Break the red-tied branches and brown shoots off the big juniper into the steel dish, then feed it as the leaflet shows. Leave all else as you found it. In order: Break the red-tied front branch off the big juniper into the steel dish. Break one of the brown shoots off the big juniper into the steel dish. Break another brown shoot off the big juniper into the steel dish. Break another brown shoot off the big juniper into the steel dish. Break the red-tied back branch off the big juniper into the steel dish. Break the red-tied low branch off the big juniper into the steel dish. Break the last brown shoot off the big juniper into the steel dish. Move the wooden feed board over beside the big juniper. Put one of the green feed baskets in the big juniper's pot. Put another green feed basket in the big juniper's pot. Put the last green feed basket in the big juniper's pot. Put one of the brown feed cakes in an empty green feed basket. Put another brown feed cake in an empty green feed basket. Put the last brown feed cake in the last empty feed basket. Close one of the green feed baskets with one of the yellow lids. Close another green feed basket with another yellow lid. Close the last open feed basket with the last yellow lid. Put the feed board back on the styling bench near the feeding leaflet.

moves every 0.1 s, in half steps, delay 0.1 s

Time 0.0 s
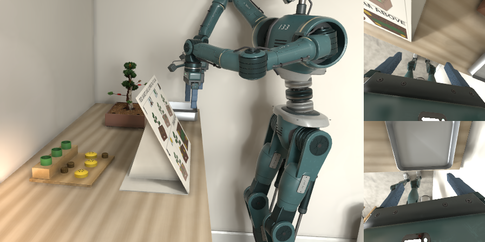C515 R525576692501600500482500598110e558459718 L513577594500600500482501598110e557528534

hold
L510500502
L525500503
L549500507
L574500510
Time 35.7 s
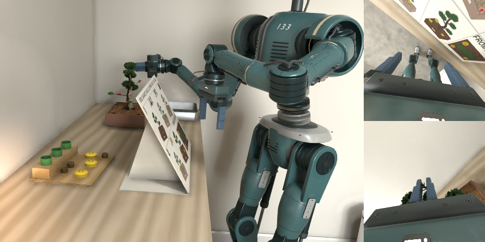C515 R441554677402507482494577563011e548582643 L527577527500600500460501592110e566532463

R513490520504498500500
R529488531510496497500
R554488543517492494500
R574492551525490491500
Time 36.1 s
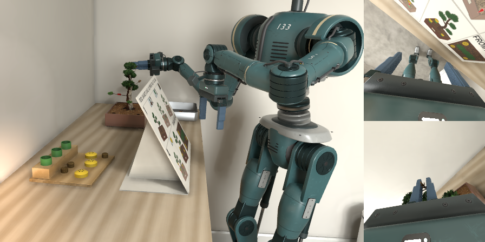C515 R445552681402509481494575566011e549582647 L527577527500600500460501592110e566532463

R583502550529488488500
R582514543531488487500
R575530534531488487500
R571544526532488485500e550496520
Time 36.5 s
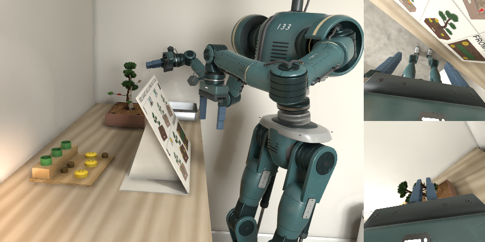C515 R462554692405522476494559580011e559579658 L527577527500600500460501592110e566532463

R569556521532486485500
R566562518533486483500
R562570516531488480500
R561578514530490479500
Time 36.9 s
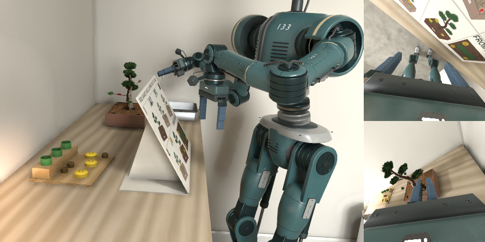C515 R476565696411538474491540591011e570579662 L527577527500600500460501592110e566532463

R562584512528492479500
R562584512529492477500
R558582512529490477500
R553582512530490478500
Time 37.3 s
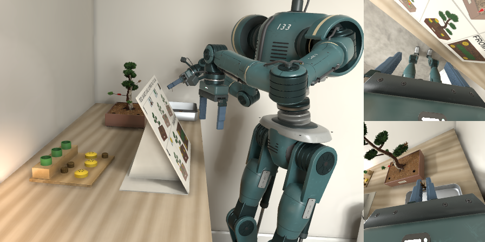C515 R490584700421558479488519598011e584578661 L527577527500600500460501592110e566532463

R548580515529490481500
R542578512526492482500
R530574510519494486500
R519568506512496492500
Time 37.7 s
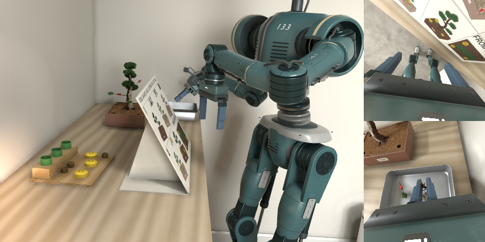C515 R498599702429569486484503599011e590577660 L527577527500600500460501592110e565532463

R507552503506498496500
R502534501
R500516500
R500506500
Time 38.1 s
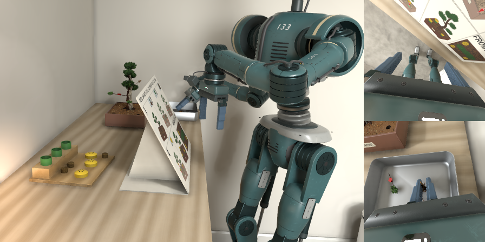C515 R500608703431571488483500598011e592578658 L527577527500600500460501592110e565532463

hold
hold
hold
R500498500500500500512
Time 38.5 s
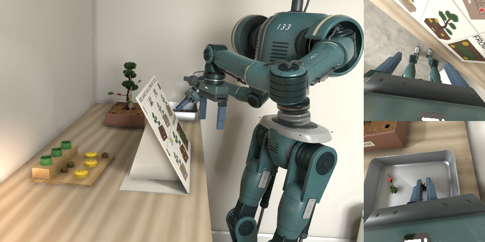C515 R500609703431571488483500598011e592578658 L527577527500600500460501592110e565532463

hold
R500500500
hold
hold
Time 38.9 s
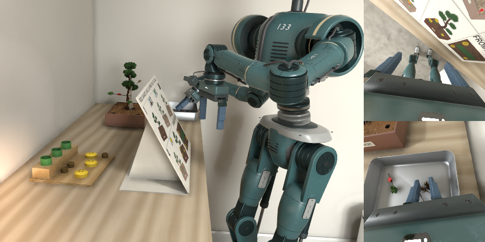C515 R500608703431571488483500598023e592578658 L527577527500600500460501592110e565532463

hold
hold
R500486500e496502499
R498466499
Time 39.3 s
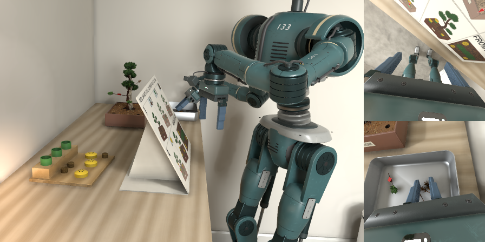C515 R500608703431571488483500598023e591578657 L527577527500600500460501592110e565532463

R486442497506504500500
R472424493512508503515
R452414490518512503500
R439412486525514503500
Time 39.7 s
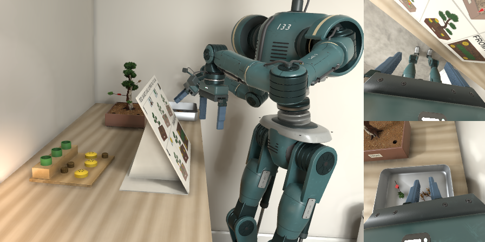C515 R496596702430571495487494599028e591577659 L527577527500600500460501592110e565532463

R431412484529516503500e454506512
R429412483528516505500
R428414482529516503500
R426416479527514502500
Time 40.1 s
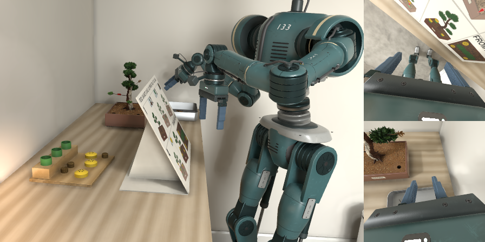C515 R482577698428568517498475597038e582578662 L527577527500600500460501592110e565532463

R425420477526512500500
R422424475525508497500
R420424475523506496500
R420426475523506496500
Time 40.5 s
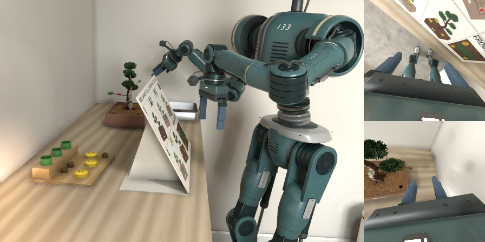C515 R466561693431563535505457590038e565574669 L527577527500600499460501592110e565532463

R419430470523508496500
R420432462523508496500
R425440451523508496500
R429452440523508496500
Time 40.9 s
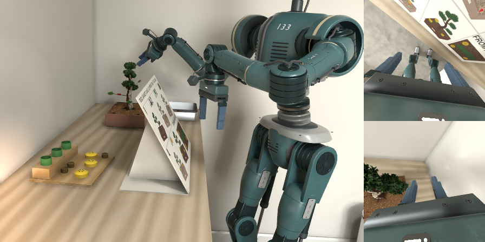C515 R450546685435558549510442581038e545563676 L527577527500600499460501592110e565532463

R431460430521506495500
R433468424521506495500e407464457
R443490421522508489500
R454518421517508483500
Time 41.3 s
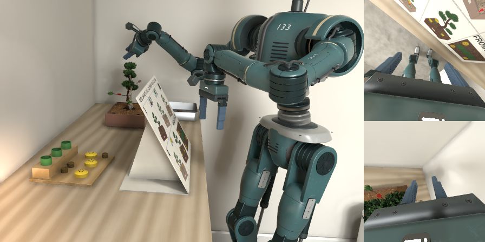C515 R436539671440551562512430570038e525552672 L527577527500600499460501592110e565532463

R467548425516510476500
R478572425514512469500
R484584425513512467500
R486584426511512466500
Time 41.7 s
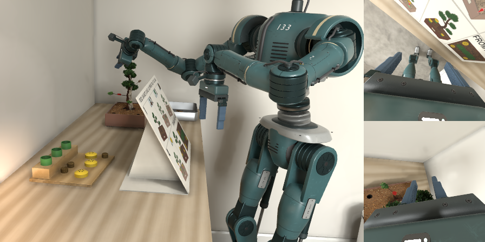C515 R430550655456553572504420561038e513551656 L527577527500600499460501592110e565532463

R487584428511514466500
R487582430511514466500
R488578439513512468500
R489570453510510474500
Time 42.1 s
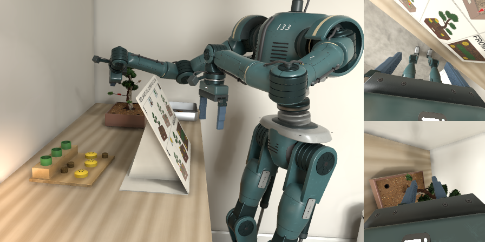C515 R428567641476554581490416553038e505551636 L527577527500600499460501592110e565532463

R494552476507506483500
R497534497502504490500
R498518506
hold
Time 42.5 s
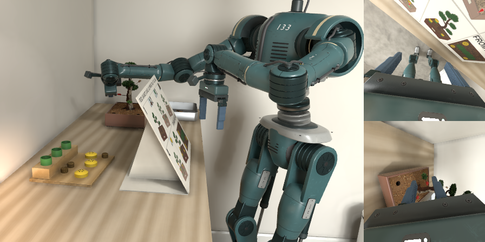C515 R427576637486552584482415550038e502547622 L527577527500600499460501592110e565532463

hold
hold
R501500503
hold
hold
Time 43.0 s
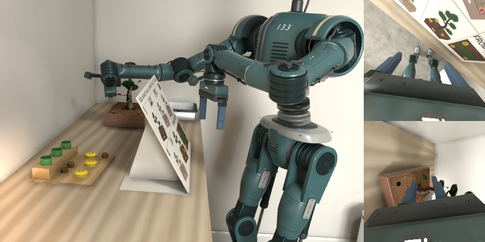C515 R427577637486552584482415550038e502547622 L527577527500600500460501592110e565532463

hold
R499500504
R499502508
R498506516
R497510523
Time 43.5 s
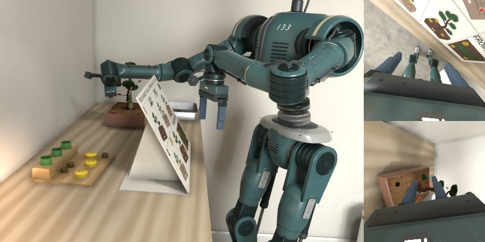C515 R426577638486552584482415550038e502548623 L527577527500600500460501592110e565532463

R495514528
R497518529
R497518529
R498516527
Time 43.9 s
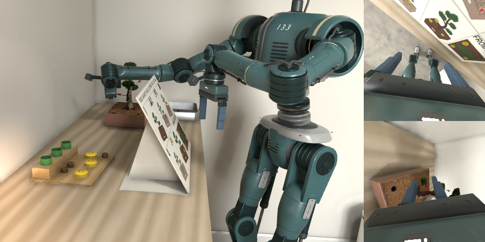C515 R426580643486552584482415550038e503548625 L527577527500600500460501592110e565532463

R496512520
R497508512
hold
hold
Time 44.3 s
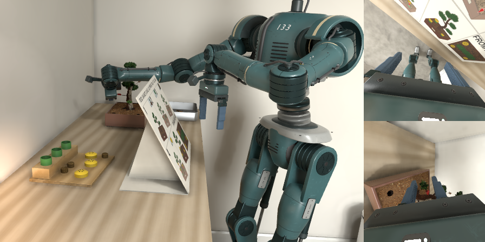C515 R425582647486552584482415550038e503548627 L527577527500600500460501592110e565532463

R500500500500500500462
hold
hold
hold
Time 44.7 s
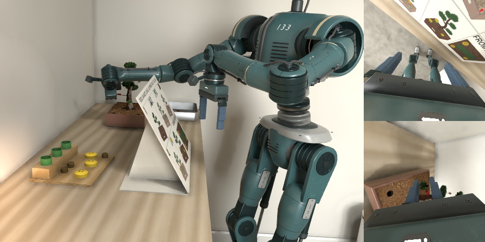C515 R425582647486552584482415550018e503548627 L527577527500600500460501592110e565532463

hold
hold
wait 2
R497500497
R491496494500498500500
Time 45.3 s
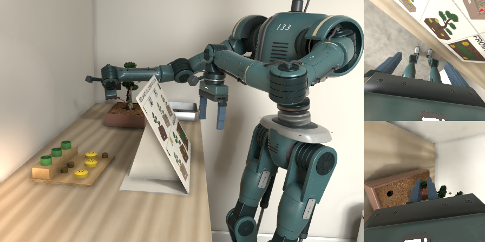C515 R425582647486552584482415550015e503548627 L527577527500600500460501592110e565532463

R483480495499494502500
R476462501497488503500
R470436512494480504500
R468414522493472506500
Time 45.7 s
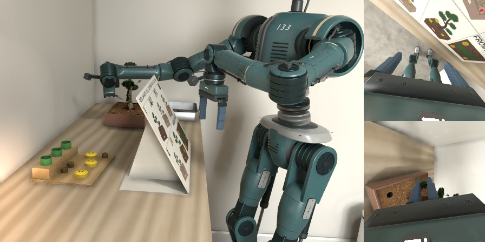C515 R422578646482553583481416550015e502547627 L527577527500600500460501592110e565532463

R470400527492466510500
R475400531490466509500
R490410537490468504500
R512428546491470501500e526490586
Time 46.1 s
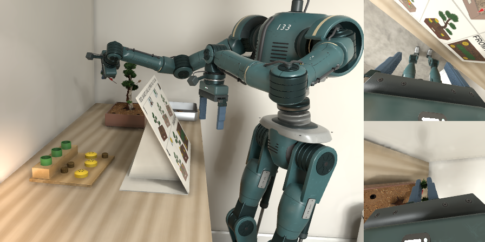C515 R415557652460557571473418551015e504545644 L527577527500600500460501592110e565532463

R542452557491470496500
R566466567490472492500
R578472570489474489500
R579478568490476487500
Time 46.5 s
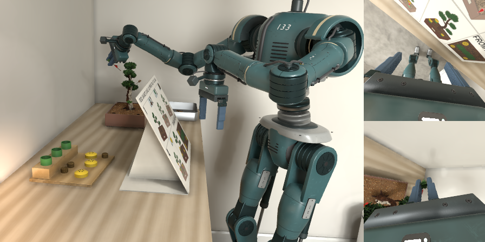C515 R422547663449562559461422549015e511545661 L527577527500600500460501592110e565532463

R582492560492480488500
R583510550494482489500e585494574
R587530541494486489500e586522549
R593548537494488487500e590544529
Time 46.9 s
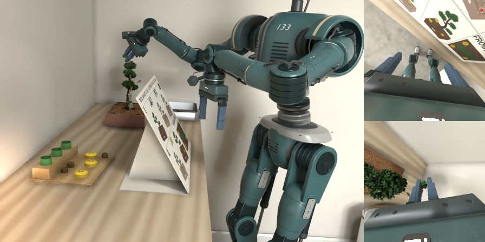C515 R439545675445569547448428545015e528542680 L527577527500600500460500592110e566532463

R598558535495490485500e592558513
R598560535495492485500
R598564535495492485500
R594568533496492483500
